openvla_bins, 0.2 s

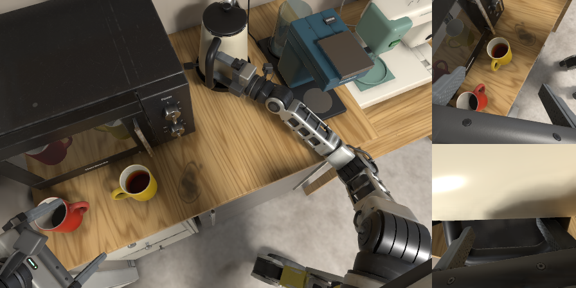R -7 -224 801, -84 -51 18, 1 31 95, 92. L -239 152 488, 22 -20 96, 62 79 2, 110. Camera 790, 1 -37 -93

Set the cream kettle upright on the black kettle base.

128 129 131 126 128 127 255 128 128 128 128 128 128 255
